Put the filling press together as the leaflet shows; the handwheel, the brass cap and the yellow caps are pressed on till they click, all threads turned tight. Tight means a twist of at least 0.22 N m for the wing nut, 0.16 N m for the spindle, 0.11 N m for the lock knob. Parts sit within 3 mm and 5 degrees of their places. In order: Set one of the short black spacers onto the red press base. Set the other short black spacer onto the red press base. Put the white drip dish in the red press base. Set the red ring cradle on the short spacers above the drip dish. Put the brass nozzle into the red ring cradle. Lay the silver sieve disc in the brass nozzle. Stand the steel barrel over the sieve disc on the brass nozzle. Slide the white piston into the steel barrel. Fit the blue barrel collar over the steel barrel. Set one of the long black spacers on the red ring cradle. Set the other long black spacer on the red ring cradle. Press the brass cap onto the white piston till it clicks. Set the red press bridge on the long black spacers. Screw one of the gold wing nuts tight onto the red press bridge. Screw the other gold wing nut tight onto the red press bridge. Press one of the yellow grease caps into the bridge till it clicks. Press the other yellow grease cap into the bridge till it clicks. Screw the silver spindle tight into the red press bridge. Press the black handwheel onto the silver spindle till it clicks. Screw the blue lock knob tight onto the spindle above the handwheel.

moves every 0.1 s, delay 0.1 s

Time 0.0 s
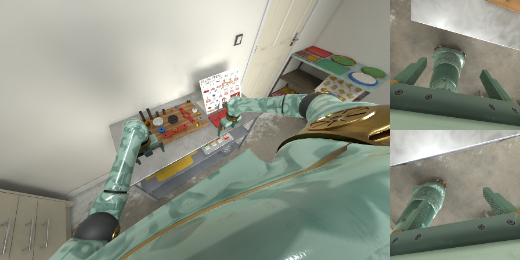C554 R545666365500600500585500553110e590573323 L444651320500600501585500553110e436604248 E467554

hold
Le495499500
Le488498501
R500499499 Le485497502
L499499499
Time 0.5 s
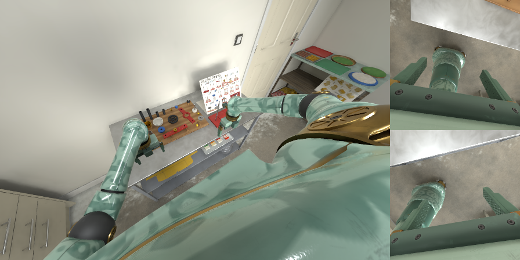C554 R545666365500600499585500553110e590573323 L444651320500600500585500553110e432603248 E467554

hold
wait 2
R500500500
hold
B501499499
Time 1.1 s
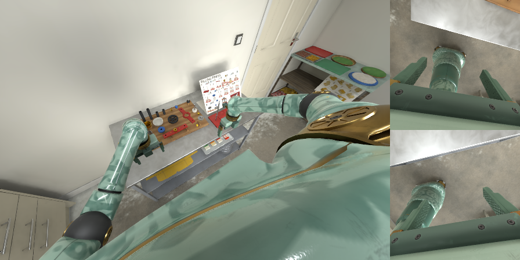C554 R545666365500600499585500553110e590573323 L443651320500600501585500553110e431603248 E467554

B503497495
B506494491
L501500501 B508491486
B511488482
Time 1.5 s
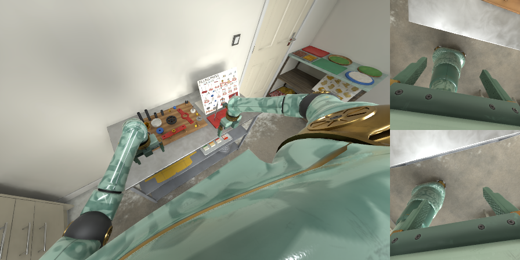C554 R545666365500600500585500553110e589573323 L444651320500600501585500553110e431603247 E467554

B514486478
B517483474
B519480469
B520478466
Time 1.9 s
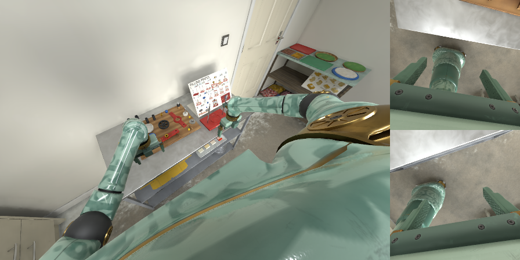C554 R545666365500600500585500553110e590573324 L444651320500600501585500553110e432603249 E467554

B522476463
B524474460
B526472458
B527470455
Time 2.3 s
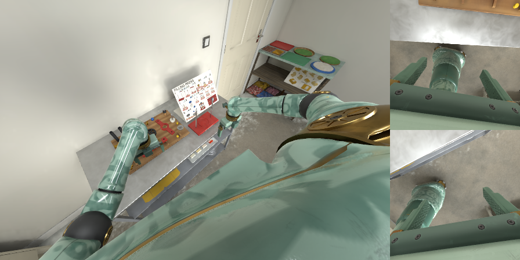C554 R545666365500600500585500553110e588573323 L444650320500600501585500553110e431603245 E467554

B528469454
B529469452
B530468450
B529468451
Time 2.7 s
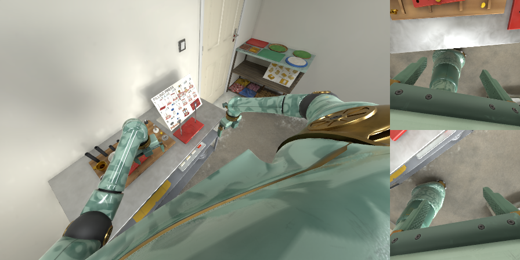C554 R545666365500600499585500553110e590573323 L444651320500600500585500553110e431603248 E467554

B530467451
B530467451
B529468452
B528469453
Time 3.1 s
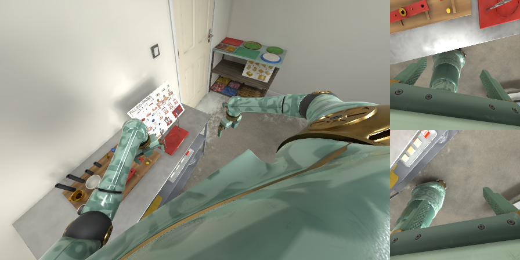C554 R545666365500600499585500553110e590572323 L444651319500600500585500553110e431603248 E467554

B527470454
B526472457
B524473460
B523475462
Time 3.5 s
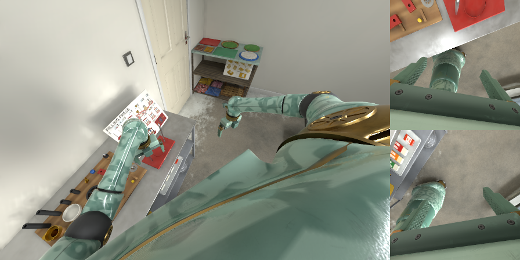C554 R545666365500600499585500553110e588573323 L444651320500600500585500553110e431603245 E467554

B522477465
B520480468
B517482472
B514485477
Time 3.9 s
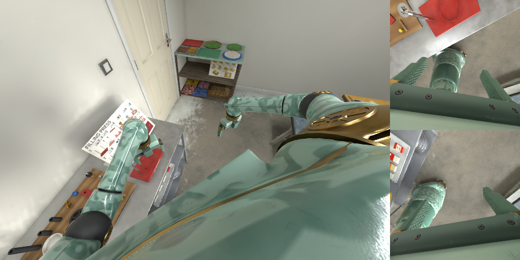C554 R545666365500600499585500553110e590572323 L444651319500600500585500553110e431603248 E467554

B512487481
B509490485
B506493489
B504496494
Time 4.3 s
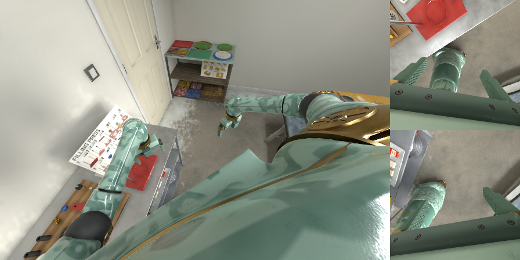C554 R545666365500600499585500553110e589572323 L443651319500600500585500553110e431603247 E467554

hold
hold
hold
hold
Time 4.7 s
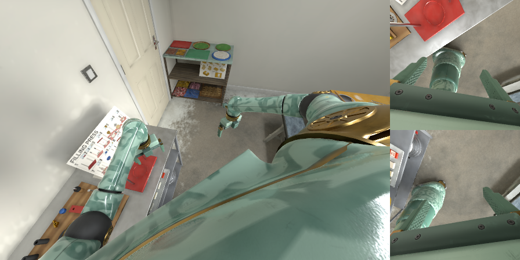C554 R545666365500600499585500553110e590573323 L444651320500600501585500553110e432603248 E467554

hold
hold
E512500
E535500
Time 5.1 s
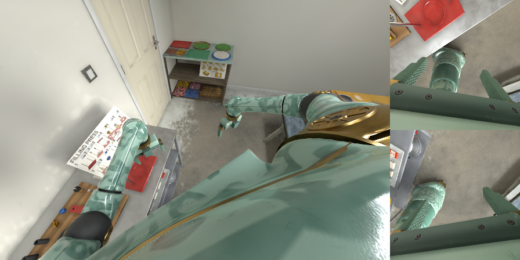C554 R548666364500600499586500551110e592573321 L446651321500600500586500551110e432603250 E469554

E567500
E599501
E626501
E643501
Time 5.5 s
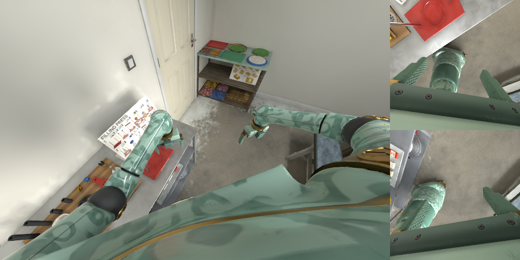C554 R598666329500600499599500510110e619572272 L487651334500600500599500510110e444603275 E494554

E650500
E645500
E630500
E605501
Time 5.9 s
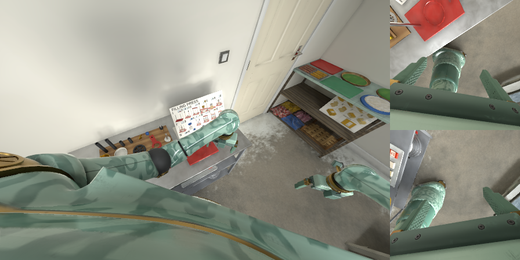C554 R632666261500600499590500456110e621572201 L541650323500600500590500456110e473603296 E525554

E572501
hold
hold
hold
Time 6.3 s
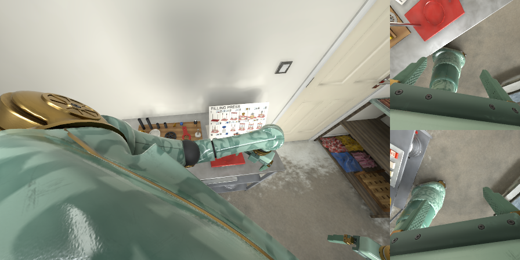C555 R635666226500600500576500436110e609572171 L561650309500600500576500435110e489603299 E540555

hold
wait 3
L499500501
L498500504501499500500
L495501512502498500500
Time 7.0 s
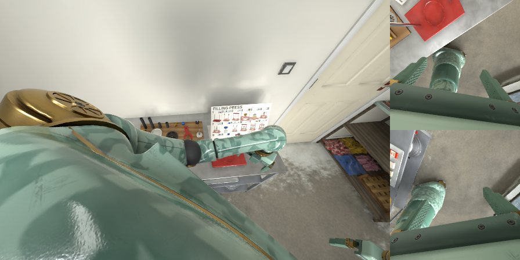C555 R635666226500600500576500435110e609572171 L561651310500600501577500436110e489603300 E540555

L491502521503497499500e490500514
L486503531505495499500e485499522
L481503539506493499500e481498525
L477501547508492499500e477496529
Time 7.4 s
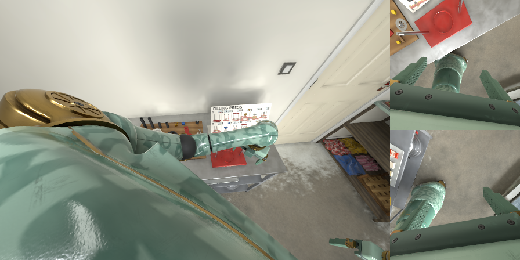C555 R635666226500600500576500435110e609572171 L554652325502600509582504443110e483602308 E540555

L473499553509492499500e473493533
L467497558509491499500e468490535
L461493563510490498500e463486536
L455490566511489498500e458482537
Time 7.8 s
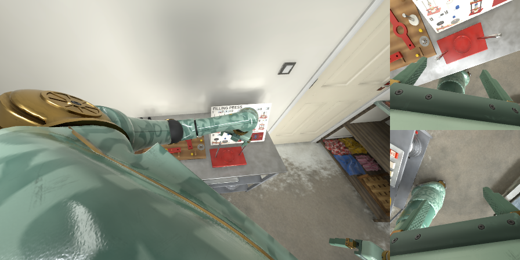C555 R635666226500600500576500435110e608572171 L541651348501597522589509454110e469598323 E540555

L450486566511488498500e455477536
L446482564511488498500e452472533
L441478561511489498500e450468528
L437475558510488498500e448465523
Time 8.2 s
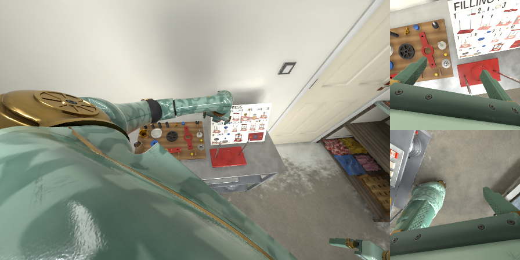C555 R635666226500600500576500435110e609572171 L515642380499592540596512475110e448586338 E540555

L434471553510488497500e449463517
L432469547509488497500e448460511
L432468539508488498500e451459505
L433468532508488498500e453461499
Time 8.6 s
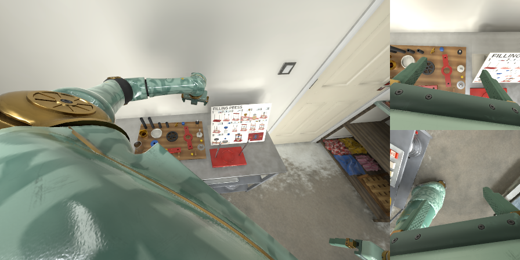C555 R635666226500600499576500435110e609573171 L485629400494586551599510495110e426569343 E540555

L434469526507489497500e457462495
L438471519506489497500e460465490
L443472513505489497500e465468487
L449475508504491498500e469471485
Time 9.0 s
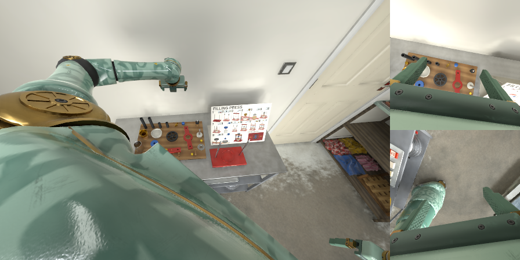C555 R635666226500600500576500435110e609572171 L459616408490581557599505511110e408553339 E540555

L455478505504492498500
L463482503503493498500
L471485501502494498500
L479489500502495498500
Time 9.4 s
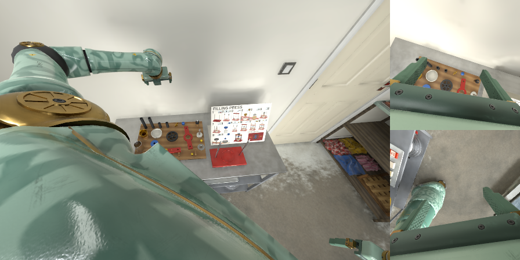C555 R635666226500600500576500435110e609572171 L445609409487579559598501520110e398544333 E540555

L487494499
L494498499
hold
hold
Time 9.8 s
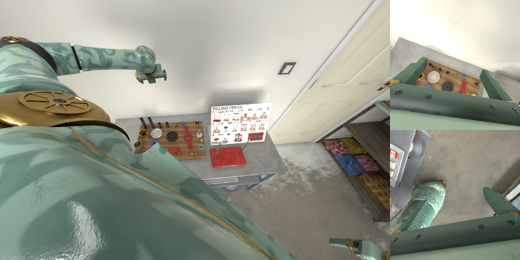C555 R635666226500600499576500435110e609572171 L442608409486579560597500522110e396542331 E540555

hold
R500501500 L500501500
R500506500e499507500 L500505500e501507501
R500512500e499514499 L500511500e500513500
R499516500e499519498 L500516500e500518500
R500520500e499522499 L500520500e500521500
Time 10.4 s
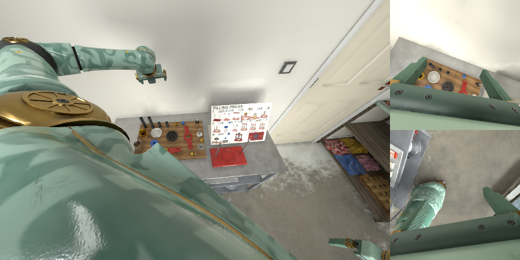C555 R635666226500600499576500435110e608573170 L442608409486579560597500523110e396542331 E540555

R500525499e499525501 L500525500e501523501
R500526500e499525502 L500526500e501523501
R500524500e499523501 L500524500e501522501
R500520500e500521500 L500520500e500520500
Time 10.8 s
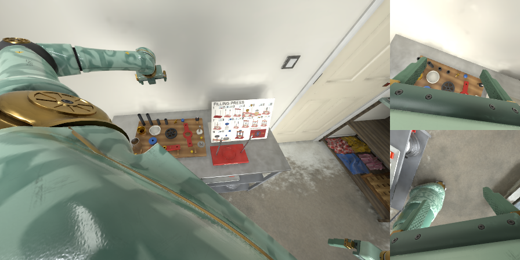C555 R634667225499600499576500435110e608576171 L441610409486579560597500523110e396544331 E540555

R500519500e500520499 L500519499e500520500
R500520499e500521499 L500519499e500520500
R500521499e500521500 L500520500e501520501
R500519500e500520500 L500519500e501519501
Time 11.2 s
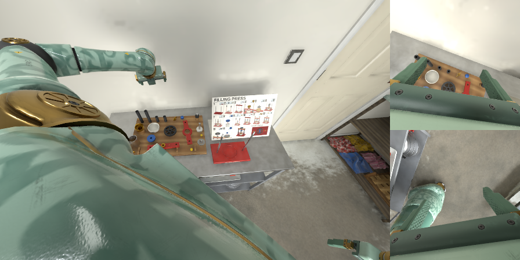C555 R634667225500600499576500435110e607576170 L441610408486579560597500523110e396544331 E540555

R500519501e500520500 L500520500e501519501
R499519500e501519500 L500519500e500519501
R499519499e501520500 L500519500e500519501
R500519500e501520500 L499519499e500518501
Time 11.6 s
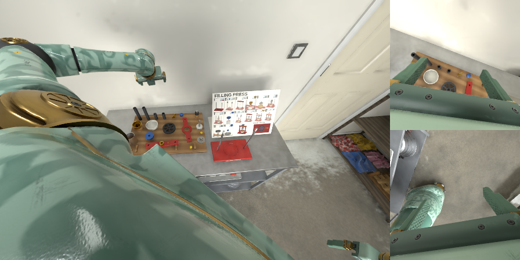C555 R633667224500600499576500435110e607576169 L441610408486579560597500523110e396543331 E540555

R500521500e501521500 L500520500e500519501
R500521500e501521500 L500521500e501520501
R500520499e501520499 L500520500e501519501
R500521499e500521500 L500520500e501519501
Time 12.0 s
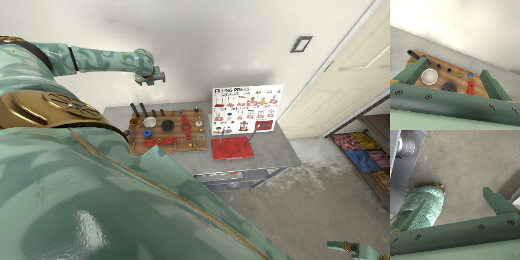C555 R633667223500600499576500435110e606575168 L440609407486579560597500523110e395542330 E540555

R500520500e501520500 L500520499e501518501
R500515500e502518499 L500516499e500516501
R500510500e502513497 L499511499e500511500
Re501507498
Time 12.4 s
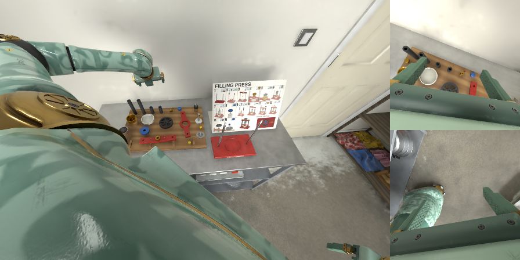C555 R631666222500600499576500435110e606573166 L438608405486579560597500523110e393539329 E540555

L500500500
hold
hold
R500501500
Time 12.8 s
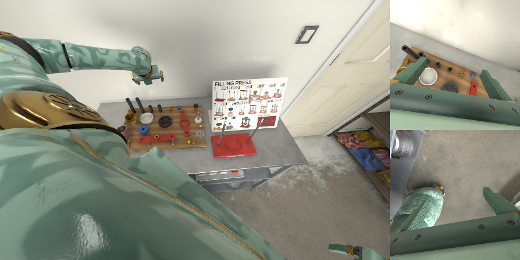C555 R631665222500600500576500435110e606573166 L438607405486579560597500523110e394539329 E540555

hold
L500505499
L500512499500500500460
L500524499500500500460
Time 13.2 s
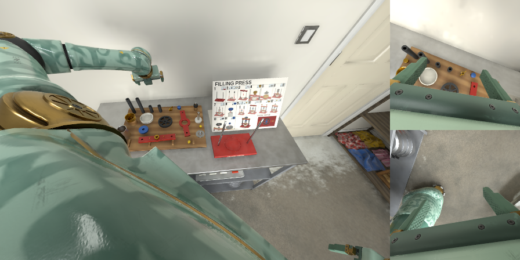C555 R631665222500600500576500435110e606573166 L438609405486579560597500523110e394540329 E540555

L500536499500500500460
L500543499500500501470
L500545499
L500546498
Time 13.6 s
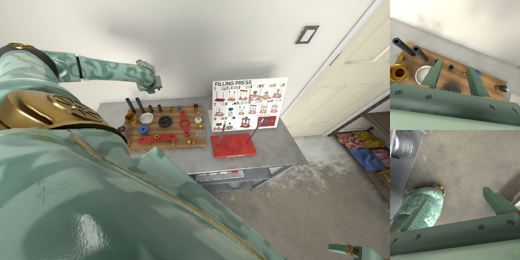C555 R631665222500600500576500435110e606573166 L439625405486579560597501523044e397549331 E540555

L500546498
L500544499
L500540499501500500500
L499531501
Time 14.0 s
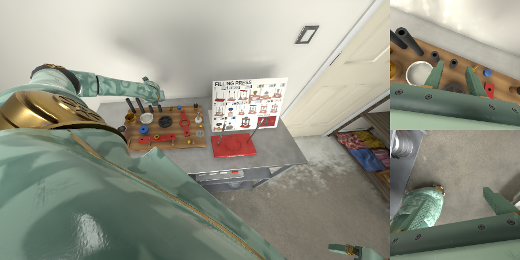C555 R631665222500600500576500435110e606573166 L439645404486579560597501523044e402562332 E540555

L499521503
L499511503
hold
L500500500
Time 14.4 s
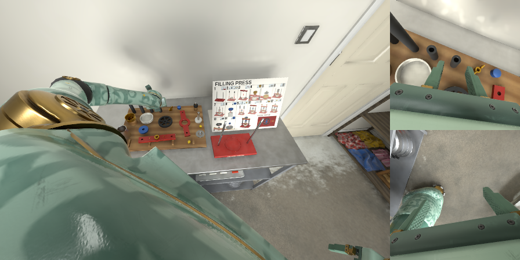C555 R631665222500600500576500435110e606573166 L438653405486579560597500523044e404566332 E540555

hold
hold
L499505504
L498512508500500499500
L498517511
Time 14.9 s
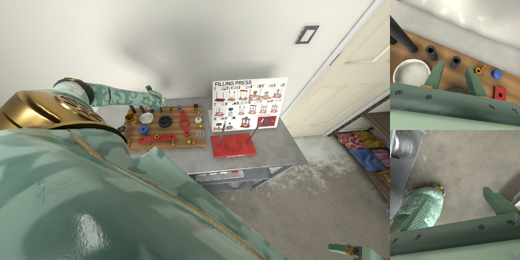C555 R631665222500600500576500435110e606573166 L438656407486579560597500523044e406569332 E540555

L497518513
L497516511
L498511508
L499506505
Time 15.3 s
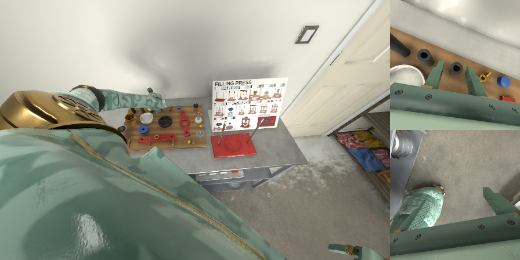C555 R631665222500600500576500435110e606573166 L437663412486579560597500523044e411575332 E540555

hold
hold
L500499499500501500465
hold
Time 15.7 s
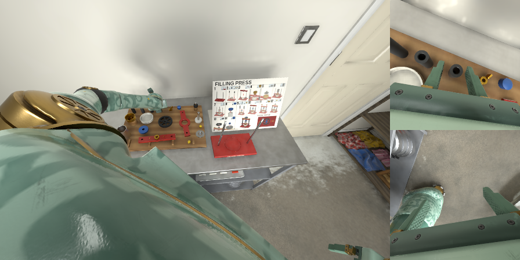C555 R631665222500600500576500435110e606573166 L437663412487579560598500522024e412575332 E540555

L500500500500500500500
L500500500
hold
hold
L500489500
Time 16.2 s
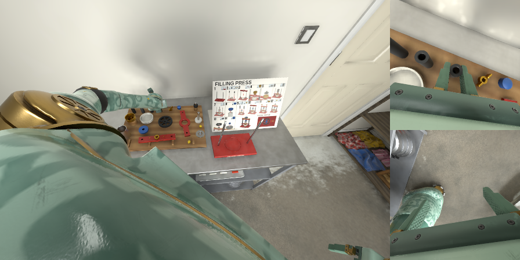C555 R631665222500600500576500435110e606573166 L437663412487579560598500522020e412575332 E540555

L501478499
L507472495500503500500
L516470489500506500500
L527468482500508500500
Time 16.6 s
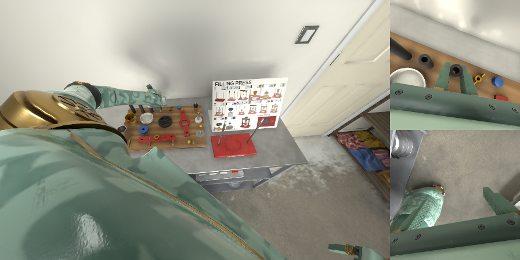C555 R631665222500600499576500435110e606573166 L439653411488579561598500519020e406567332 E540555

L535468478500509500500
L539468475500510500500
L540469474499511500500
L540469474499511500500
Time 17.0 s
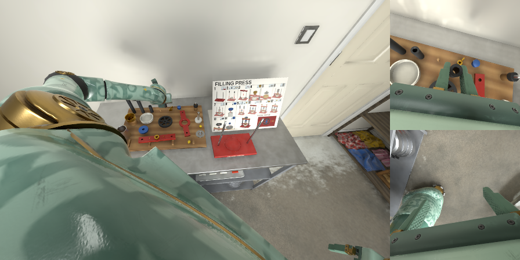C555 R631665222500600499576500435110e606573166 L454640401497579562600500505020e402561333 E540555

L540469474500510500500
L540470474500510500500
L540470474500510500500
L541469474500510500500e509501507
